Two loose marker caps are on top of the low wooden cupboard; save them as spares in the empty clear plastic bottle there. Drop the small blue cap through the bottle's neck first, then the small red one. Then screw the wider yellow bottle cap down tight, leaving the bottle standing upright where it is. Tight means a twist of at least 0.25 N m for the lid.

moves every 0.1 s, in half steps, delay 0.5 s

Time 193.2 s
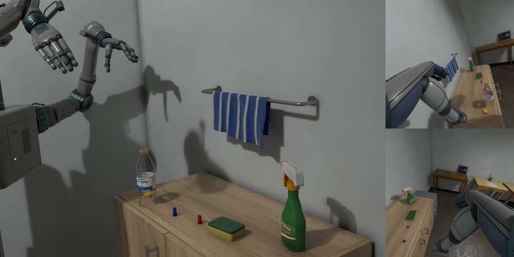C512 R416510544545588514532498405093t515490622i521603619m504605623r487605619l472601598e337519509 L430519667515589456412532535093t515510622i521397619m504395623r487394619l472398598e372560728

hold
Rm500499500
Ri498500500m500485501r500493502l500498501
Ri496500500m500461494r500464501l501481507
Ri495500500m501442477r501442485l504457503
Rm502449466r503439464l509440482
Rm502471471r504462462l509452467
Rr503484472
Rm501497493l503493484
Rt500501500i500499500
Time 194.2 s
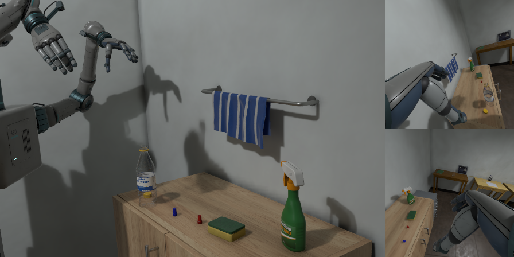C512 R416510544545588514532498405086t515490622i518603619m504578621r487583623l472590603e337519509 L430519667515589456412532535093t515510622i521397619m504395623r487394619l472398598e372560728

R505510502500498500500t500512500i499489503r500500497l501499498
R513524506500496500500t500512500i499490503r500500498
R522544510501492498500t500511500
R532562512503490499500t500512500i500490502
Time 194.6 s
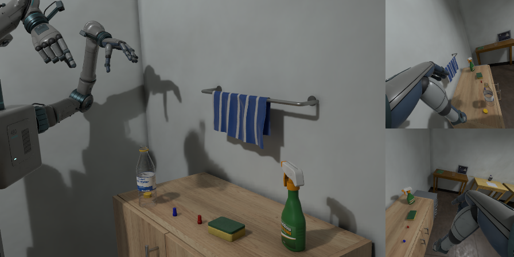C512 R416510544545588514532498405065t515490622i516603619m506537589r491532582l481534574e337519509 L430519667515589456412532535093t515510622i521397619m504395623r487394619l472398598e372560728

R539576515503486499500t500511500i500489502
R544584519503484497500t500509500i500488501
R546590520503484497500t500506500i500488501
R546592520503484497500t500505500i500496500
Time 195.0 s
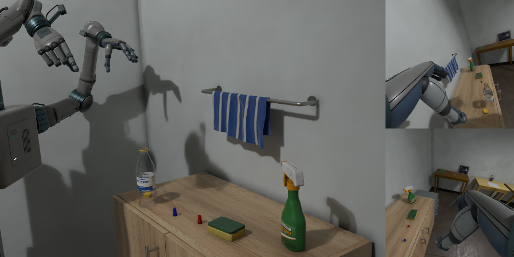C512 R418514545545588515534498406050t515501622i515594621m507536587r491532578l481532571e339520508 L430519667515589456412532535093t515510622i521397619m504395623r487394619l472398598e372560728

R545590522503484497500t500504500i500497500e530554482
R546590520502484496500t500505500i500502500e529556484
R548590521501484498500t500500499
R546588520503484499500t500501500i500501500
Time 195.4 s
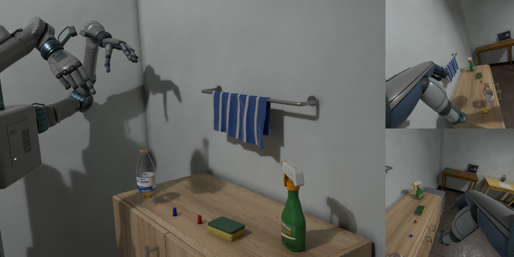C512 R427531549544587521544499410032t515512622i515581623m507536587r491532578l481532571e345529503 L430519667515589456412532535093t515510622i521397619m504395623r487394619l472398598e372560728

R546590520503484497500t500501500i500501500
R546590520503484497500t500502500
R548590521503484497500t500502500
R548590519502484496500
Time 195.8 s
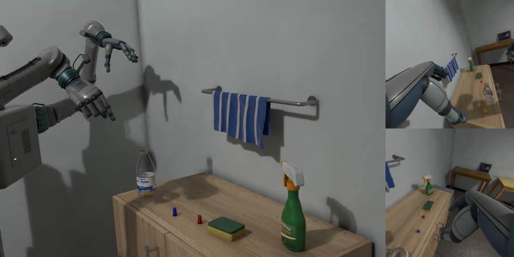C512 R437551554543586527555499416024t515518622i515578623m507536587r491532578l481532571e351541499 L430519667515589456412532535093t515510622i521397619m504395623r487394619l472398598e372560728

R548592519502484496500i500503500
R548590521503484497500t501510498i501493500m500499499r500499498l501500498e523548503
R546590520503484497500t500501500i499500500m499500500r500500499l501500500
R548592519502484496500t500499500
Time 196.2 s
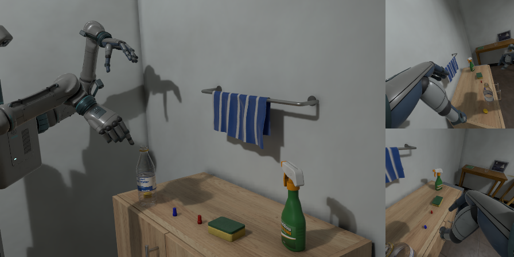C512 R447571559540585534565501424024t515519622i515580623m507536587r491532578l481532571e356550497 L430519667515589456412532535093t515510622i521397619m504395623r487394619l472398598e372560728

R550590520502486496500i499502500m500500501
R548590521502486496500i500501500
R546586520503486497500e528546521
R540580519502488496500t500499500e527546523
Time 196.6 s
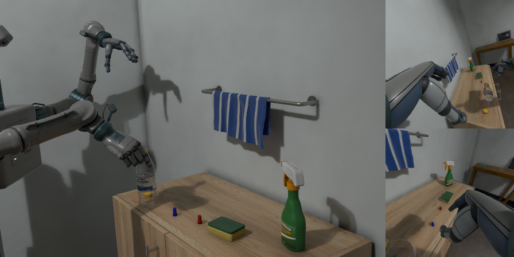C512 R457590564536584541574501432018t516524621i516577623m507536586r492531578l482532570e361559498 L430519667515589456412532535093t515510622i521397619m504395623r487394619l472398598e372560728

R529564519
R521546518501498498500
R512528512t501513497i501491500m500500498r500499499l501500499
Rt503529490i503474496m500498496r500499496l501499497
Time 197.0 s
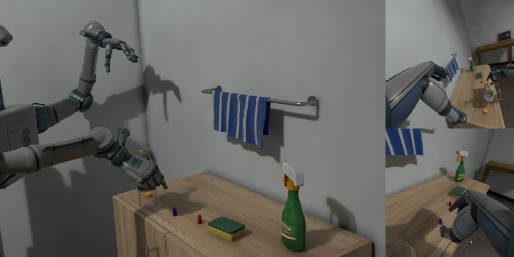C512 R467610569533583546581501441022t515521622i515579623m506536587r492532578l482532571e367568501 L430519667515589456412532535093t515510622i521397619m504395623r487394619l472398598e372560728

Rt505540481i505459489m500498496l502499496
Rt499487503i499506500m500501502r500500501l500501501
Rm500501503l500501502
Rt497475508m500501503
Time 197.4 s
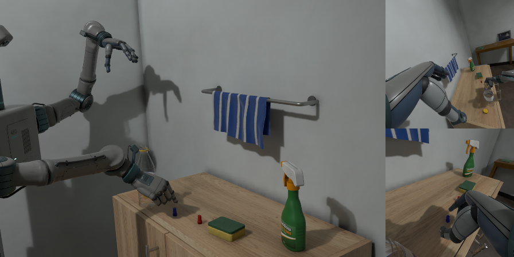C512 R473623573531582548584500445022t515520622i515579623m506536587r492532578l482532571e372576506 L430519667515589456412532535093t515510622i521397619m504395623r487394619l472398598e372560728

Rl500500502
R500500500
hold
hold
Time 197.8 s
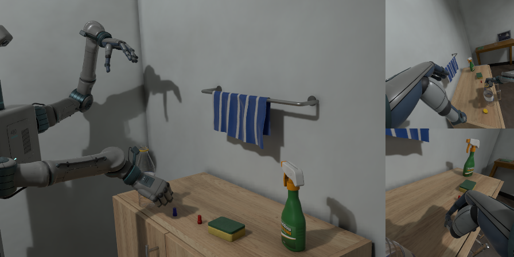C512 R473624574532582548583500445000t517538617i517561622m506535585r492531576l482532569e372576506 L430519667515589456412532535093t515510622i521397619m504395623r487394619l472398598e372560728

R510512498t500507499i500495500l501501500
R519522495t502521495i502481497m500499497r500499497l501500498
R519532495497500501500t501508499i501492499m500500499r500500499l501500500
R514534497t502519494i503480495m500499497r500499497l501500498
R507532499t499492502i498508501m500501502r499501501l500501501
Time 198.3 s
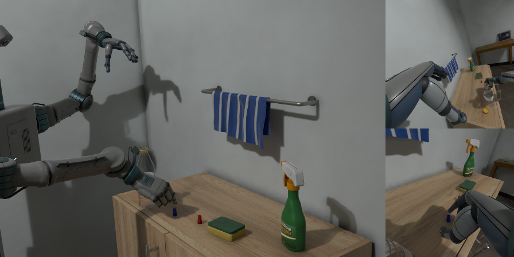C512 R473624574532582548583500445021t515520622i515575623m506536587r492531578l482532571e372576506 L430519667515589456412532535093t515510622i521397619m504395623r487394619l472398598e372560728

R500536500i497513502
R497534501t499488504i496519503m500501502
Ri496520503
Ri496522502
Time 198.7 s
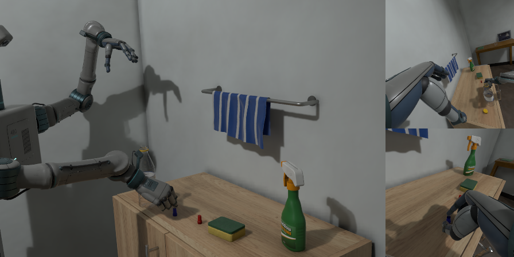C512 R477628573531582548584500445000t516534619i517562622m506535585r492531577l482532569e374578508 L430519667515589456412532535093t515510622i521397619m504395623r487394619l472398598e372560728

Ri495522501
hold
Ri500496500
Rt499500500i502490500
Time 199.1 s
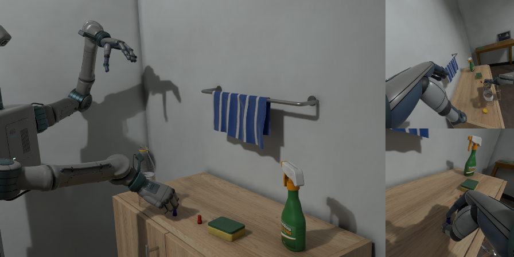C512 R477629573533581548584498445005t515527621i517558621m506536587r491532578l482533570e374579509 L429518668515589456412533535093t515510622i521397619m504395623r487394619l472398598e372560728

Ri501490500
R500502500i501494500
R500500500
R496492498502500505500
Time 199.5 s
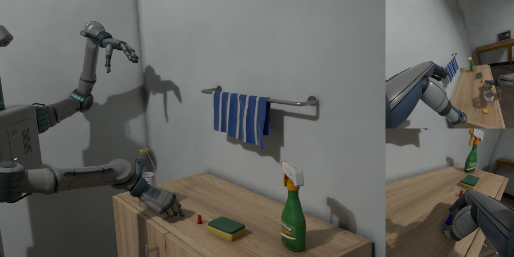C512 R478633573531582547584500445018t516526622i513581623m506536587r491532578l482533570e375580509 L431519667514589456412532535093t515510622i521397619m504395623r487394619l472398598e372560728

R496490498
R499492497501502503500
hold
hold
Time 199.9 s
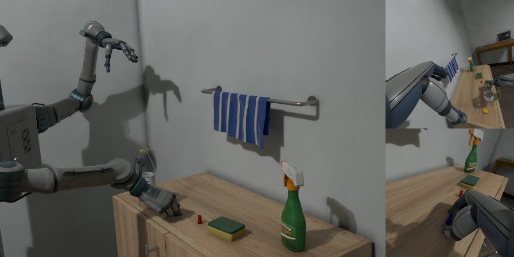C512 R478633573531582547584500445013t515526622i515571623m506536587r491532578l482533570e375580509 L430519667515589456412532535093t515510622i521397619m504395623r487394619l472398598e372560728

hold
hold
Rt500505500i501493499
hold
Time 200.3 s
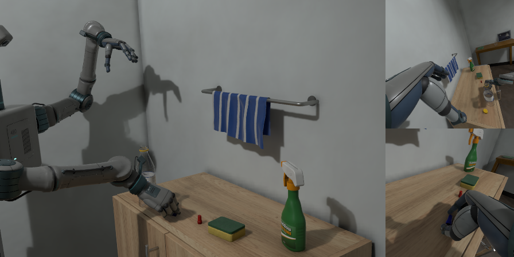C512 R477632572530583548583502444012t515526622i515570623m506536587r491532578l482533570e375579509 L430519667515589456412532535093t515510622i521397619m504395623r487394619l472398598e372560728

Rt500505500
Rt500505500i499500500
Rt500505500
Rt500505500i500505501
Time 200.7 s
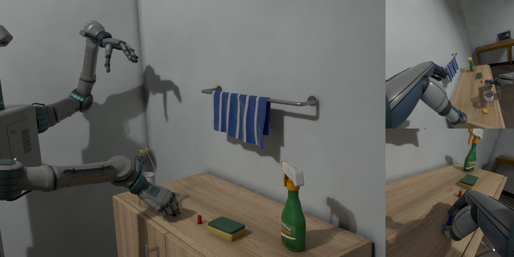C512 R477632572530583548583503444012t515526622i515570623m506536587r491532578l482533570e375579509 L430519667515589456412532535093t515510622i521397619m504395623r487394619l472398598e372560728

Rt500505500i500505501
Rt500505500
Rt500505500
Rt500505500
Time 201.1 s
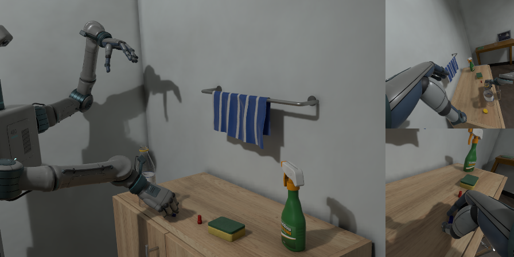C512 R477632572530583548583503444004t515531622i516563622m506536587r491532578l482533570e375579509 L430519667515589456412532535093t515510622i521397619m504395623r487394619l472398598e372560728

Rt500505500
Rt500502499i500496500
Rt500505497i501492499m500498497r500499497l501499498
Rt499504499i500494499m500499500r500499500l501500501
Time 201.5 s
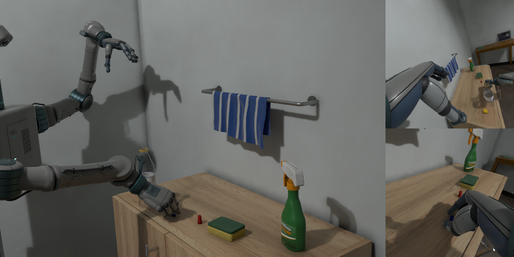C512 R477632572530583548583503444000t515538622i515569623m506536587r491532578l482533570e375579509 L430519667515589456412532535093t515510622i521397619m504395623r487394619l472398598e372560728

Ri500496499
Ri499500500r500500501
Ri500502500
hold
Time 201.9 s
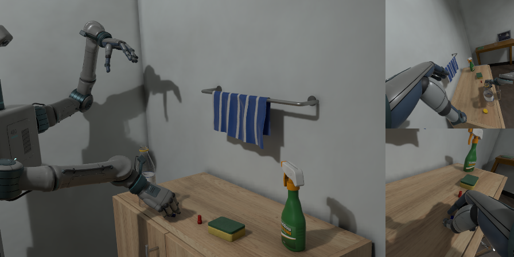C512 R477632572530583548583503444000t516540623i515569623m506537587r491532578l482533570e375579509 L430519667515589456412532535093t515510622i521397619m504395623r487394619l472398598e372560728

Ri500498500
Ri500496499
Ri500495499
hold
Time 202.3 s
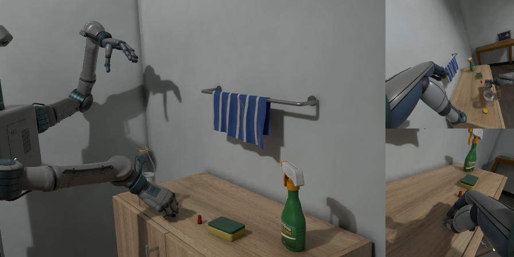C512 R477632572530583548583503444000t516540623i516563622m506537587r491531579l482532570e375579509 L430519667515589456412532535093t515510622i521397619m504395623r487394619l472398598e372560728

Rt499502499i499503501
Ri500499500
Ri500498500
Rt499502499i500496499
Ri501496499
hold
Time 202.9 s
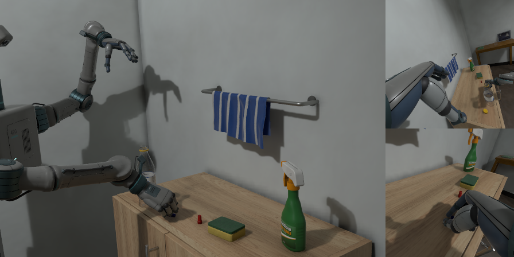C512 R477632572530583548583503444000t516540623i516561622m506537587r491531579l482532570e375579509 L430519667515589456412532535093t515510622i521397619m504395623r487394619l472398598e372560728

Rt499501499i500499500
hold
Ri500499500
Ri501497499
Rt500505498m500500499r500500498l500500499
Rt500506498i500497499m500498496r500499496l501499497
Rm500498496l501499496
Rm500498496r500499496l502499496
Rt499503500i500499500m500500501r500501502l500501503
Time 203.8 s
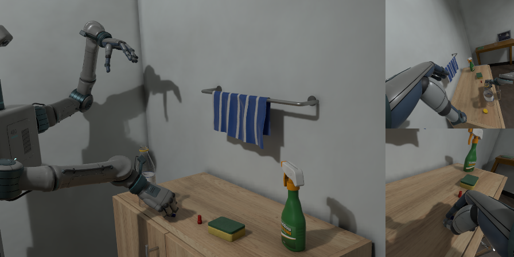C512 R477632572530583548583503444000t515539622i517555621m506536587r491531579l482532570e375579509 L430519667515589456412532535093t515510622i521397619m504395623r487394619l472398598e372560728

hold
Rt500501500i500502501
Rt500506498i500497499m500499498r500499498l501500500
Rt500507498i501496499m500498496r500499496l501500497
Rl501499496
Rt500504498i500499499l501500498
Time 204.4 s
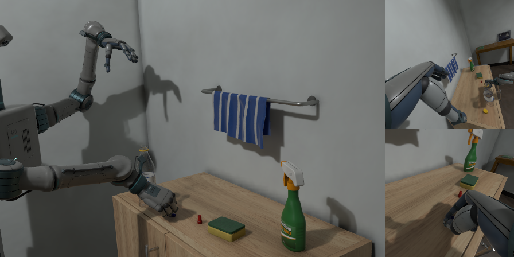C512 R477632572530583548583503444000t516541622i517553620m506536585r491530575l482531567e375579509 L430519667515589456412532535093t515510622i521397619m504395623r487394619l472398598e372560728

Rt500495499i499507501m500499499r500500501l500500501
Rt499486500i498515503m500500502r500500502l500501502
Rt499483500i498517502r500501503l500501502
Rl500501502
hold
Ri500502500l500500502
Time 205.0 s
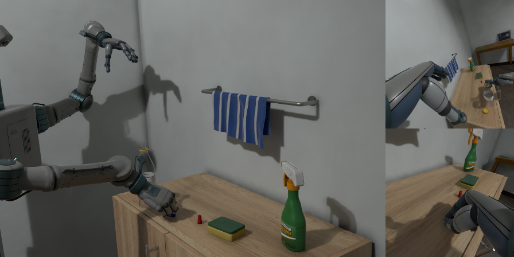C512 R477632572530583548583503444000t516541622i517553620m506536584r491531575l483531566e375579509 L430519667515589456412532535093t515510622i521397619m504395623r487394619l472398598e372560728

Rl500500502
hold
hold
hold
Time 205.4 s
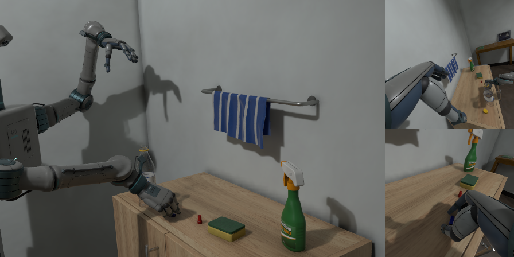C512 R477632572530583548583503444013t515525622i515570623m506536586r491532578l482532569e375579509 L430519667515589456412532535093t515510622i521397619m504395623r487394619l472398598e372560728

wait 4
Re504472500
R499500502e513450506
Re514442508
Re513440515
R501500498e513442516
Re515446522
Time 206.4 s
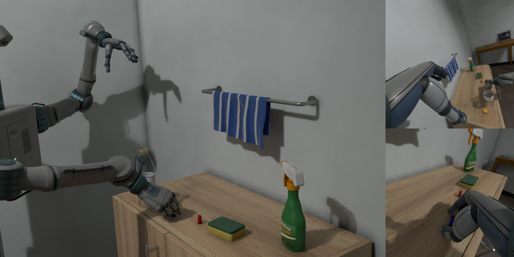C512 R477632572529583548583503444015t515523622i515571623m506536586r491532579l482532570e375579509 L430519667515589456412532535093t515510622i521397619m504395623r487394619l472398598e372560728

R500500500e513442525
Re513444530
Re513446534
Re512448538
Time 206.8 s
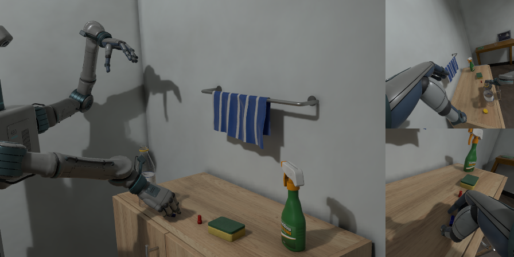C512 R477632573530583548583502444015t515523622i515571623m506536586r491532579l482532570e377567511 L430519667515589456412532535093t515510622i521397619m504395623r487394619l472398598e373560728

Re512450542
R500498500498496499500e507460534
R500496500496490498500e504474521
R500496500492482499500
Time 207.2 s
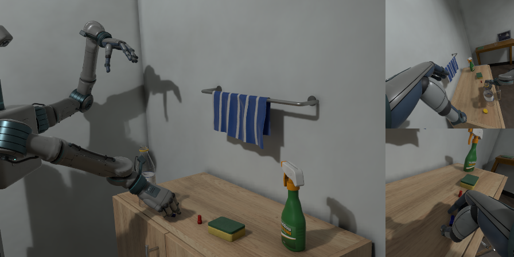C512 R477632572530582548583503444015t515523622i515571623m506536586r491532579l482532570e380555516 L430519667515589456412532535093t515510622i521397619m504395623r487394619l472398598e372560728

R502492501490474498500
R503492499488470497500
R502490501488466497500
R502490501487464499500
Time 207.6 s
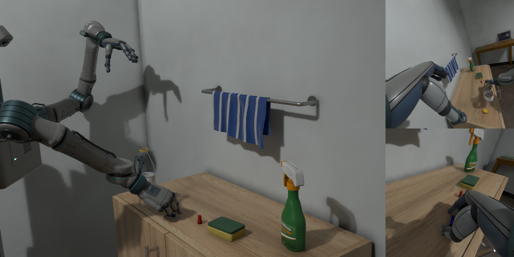C512 R477632572529583548584502446015t515523622i515571623m506536586r491532579l482532570e382544523 L430519667515589456412532535093t515510622i521397619m504395623r487394619l472398598e372560728

R502488501486466498500
R502490501486466496500
R501492498486464496500
R502494496488464497500
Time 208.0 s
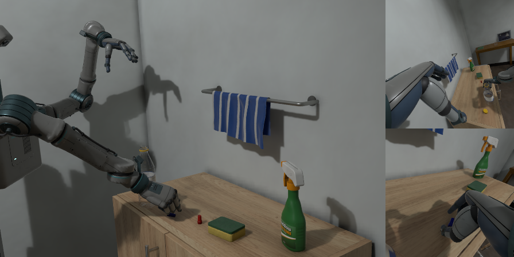C512 R477630572521586546593497464015t515523622i515571623m506536586r491532579l482532570e382541525 L430519667515589456412532535093t515510622i521397619m504395623r487394619l472398598e372560728

R501494498488466497500
R501494498486466496500
R502494496486466496500
R500494496488464497500
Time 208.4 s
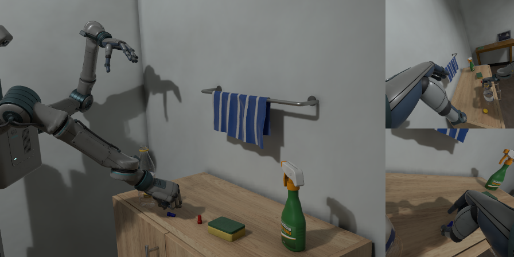C512 R477628572511590541599492491015t515523622i515571623m506536586r491532579l482532570e382536531 L430519667515589456412532535093t515510622i521397619m504395623r487394619l472398598e372560728

R500496496488464497500
R501498494486466496500
R498498495486466496500
R498498495486466496500
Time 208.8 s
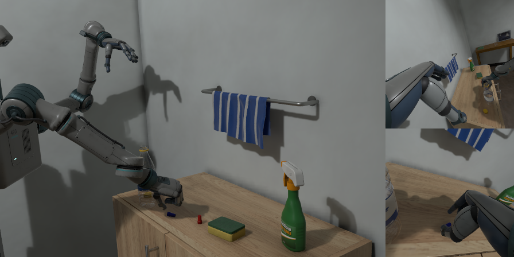C512 R477627571504594534598490518015t515523622i515571623m506536586r491532579l482532570e383535535 L430519667515589456412532535093t515510622i521397619m504395623r487394619l472398598e372560728

R501500494486466496500
R499500493487464499500
R497500492487464499500e511516514
R499500493488466497500
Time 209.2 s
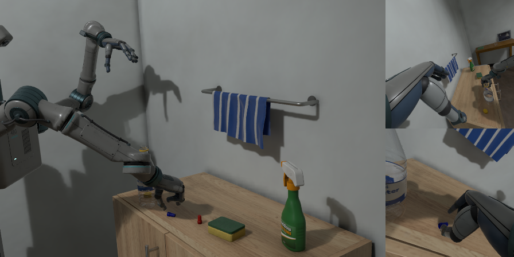C512 R477626570498597524589491544015t515523622i515571623m506536586r491532579l482532570e385537536 L430519667515589456412532535093t515510622i521397619m504395623r487394619l472398598e372560728

R498502495488470497500
R498500495490476498500
R498500495492482499500
R499500497496488498500
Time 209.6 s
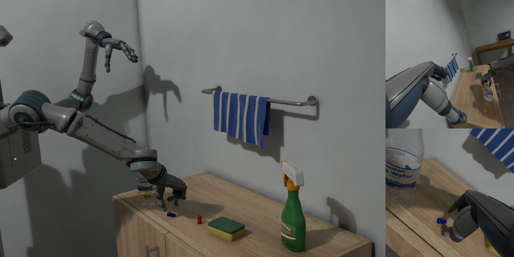C512 R476626568495599513574495567015t515523622i515571623m506536586r491532579l482532570e387540537 L430519667515589456412532535093t515510622i521397619m504395623r487394619l472398598e372560728

hold
hold
R502502501
R502508512500496500500
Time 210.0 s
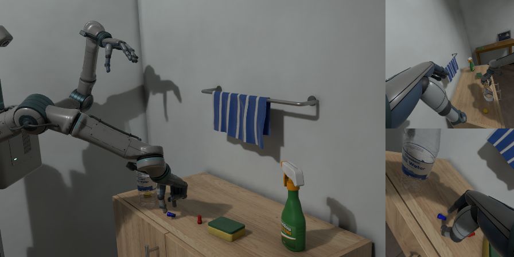C512 R475626566495600504558500582015t515523622i515571623m506536586r491532579l482532570e389543539 L430519667515589456412532535093t515510622i521397619m504395623r487394619l472398598e372560728

R500516520500492500500
R501522518500494500500
R502524512500496500500
R499522506
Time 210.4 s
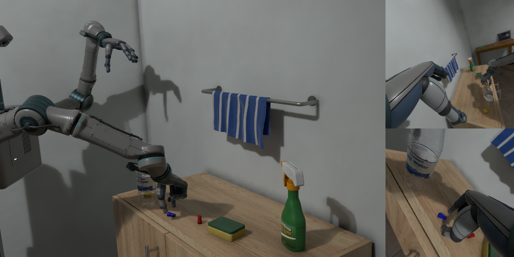C512 R475626566496600503555500584015t515523622i515571623m506536586r491532579l482532570e389544540 L430519667515589456412532535093t515510622i521397619m504395623r487394619l472398598e372560728

R499518502
R500510500
R500504500
hold
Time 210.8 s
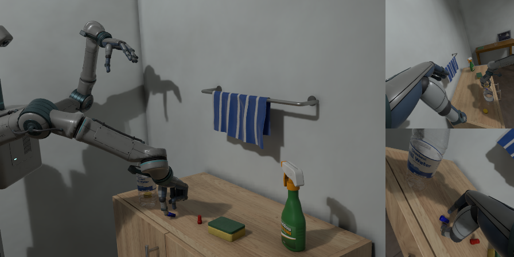C512 R476630569496600502551500586015t515523622i515571623m506536586r491532579l482532570e391547541 L430519667515589456412532535093t515510622i521397619m504395623r487394619l472398598e372560728

hold
Rt500505500i500491499
hold
Rt500505500
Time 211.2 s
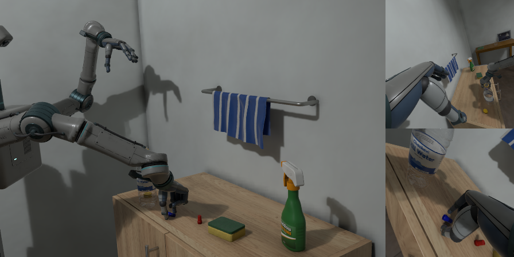C512 R476633570496600502551500586015t515523622i515571623m506536586r491532579l482532570e392549541 L430519667515589456412532535093t515510622i521397619m504395623r487394619l472398598e372560728

Rt501504500i501495499
Rt501504500i501495499
Rt500504500
Rt500504500i500503501
Rt500505500i499504501
Rt500499500
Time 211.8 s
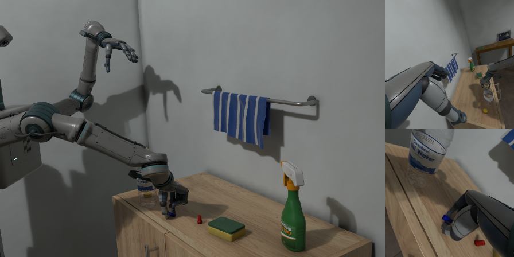C512 R476633570496600502551500586007t515528622i516563622m506536586r491532579l482532570e392549541 L430519667515589456412532535093t515510622i521397619m504395623r487394619l472398598e372560728

Rt500498500i500496499
hold
hold
Ri500503501
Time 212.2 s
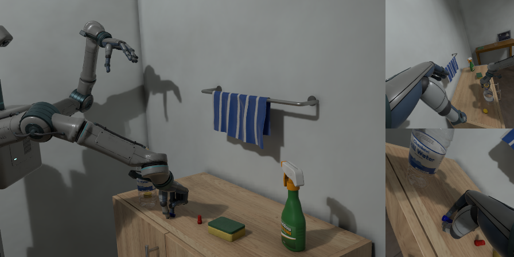C512 R476633570496600502551500586001t515532622i516560622m506536586r491532579l482532570e392549541 L430519667515589456412532535093t515510622i521397619m504395623r487394619l472398598e372560728

Ri499505501
Rt500502500i499507501
Rt500510498i500497500m500500499r500499498l500500499
Rt501514496i501490498m501498496r500499496l501499497
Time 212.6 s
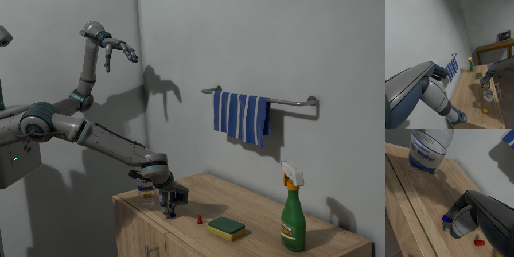C512 R476633570496600502551500586001t515532622i516559622m506536586r491532579l482532570e392549541 L430519667515589456412532535093t515510622i521397619m504395623r487394619l472398598e372560728

Rt501515495i502487497l502499496
Ri502489497m500498496r500499496l502499496
Rt502513496i502488497m500498496r500499496l502500496
Rm500498496r500499496l501499496
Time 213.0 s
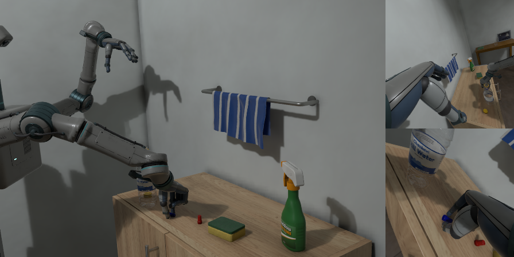C512 R476633570496600502551500586003t515532622i516564622m506536586r491532579l482532570e392549541 L430519667515589456412532535093t515510622i521397619m504395623r487394619l472398598e372560728

Rm500499496r500499496l501499496
Rm500499496r500499496l500499496
Rm500499496r500499496
Rm500499496r500499496l500500498
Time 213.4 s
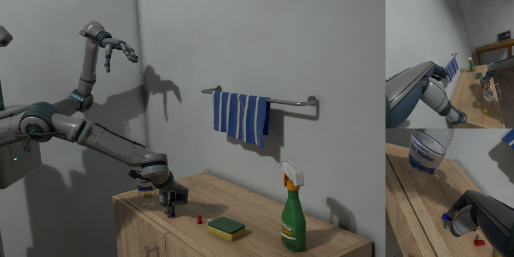C512 R476633570496600502551500586000t515538621i516560622m507534583r491531575l483531566e392549541 L430519667515589456412532535093t515510622i521397619m504395623r487394619l472398598e372560728

Rm500499496r500499496l500501498
Rt501514494m501499496r500500496e499508487
Re497514472
Ri501490497m500500497r500500497l501500499e495518467
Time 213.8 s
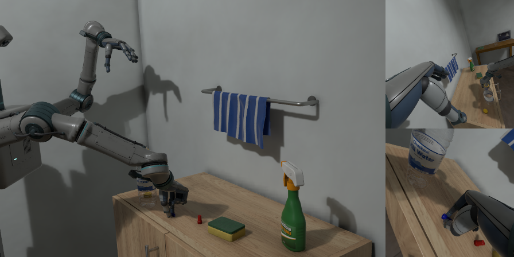C512 R476633570496600502551500586000t515538622i516559622m506533578r492529570l484530560e392549541 L430519667515589456412532535093t515510622i521397619m504395623r487394619l472398598e372560728

Re494520469
Rt502511496m500501498r500500497e494524469
Rm500501498e493526471
Re494528473
R500500500e494532473
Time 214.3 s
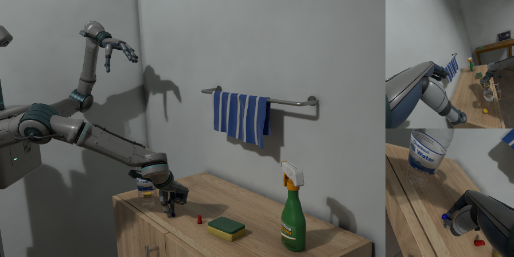C512 R476633570496600502551500586000t515539621i516560622m507532573r492529566l483531557e391550538 L430519667515589456412532535093t515510622i521397619m504395623r487394619l472398598e372560728

R501496498502502501500t503512495i502488497e494526478
R501490498508506501500
R501480498513510501500
R501470498518514504500t501509497i501492498
